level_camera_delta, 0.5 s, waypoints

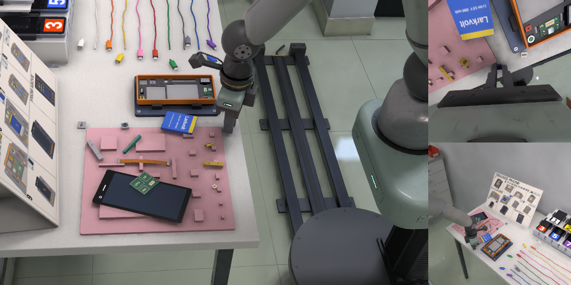R 107 908 923, 0 100 0, 27 0 96, 11. Camera 918, 6 72 69, 100 -8 0

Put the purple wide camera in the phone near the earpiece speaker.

R497480502500506500498
